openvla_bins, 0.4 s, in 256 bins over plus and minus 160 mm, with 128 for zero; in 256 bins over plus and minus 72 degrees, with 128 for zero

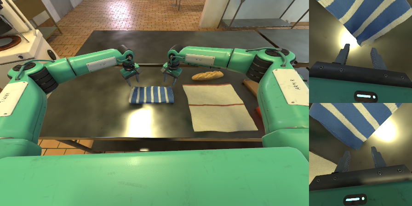R 101 -148 742, -6 56 82, -84 -48 27, 53. L -143 -142 737, 5 56 83, -81 51 -30, 53. Base. Camera 586, 0 -57 -82

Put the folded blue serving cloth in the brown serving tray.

130 138 122 130 100 91 134 127 138 121 130 155 165 133 128 128 128
